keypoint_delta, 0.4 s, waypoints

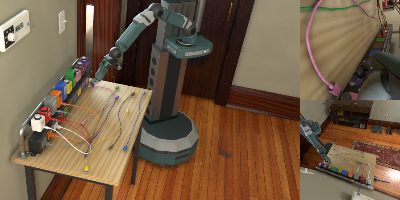R -226 1184 1926, -57 79 21, -20 12 -97, 9, tips 18 30 106, 18 64 108, 7 43 73. Base. Camera 1216, 6 55 83, 99 -11 0

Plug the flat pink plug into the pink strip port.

R504500499501500505499501496t500500500i500500500m500500501
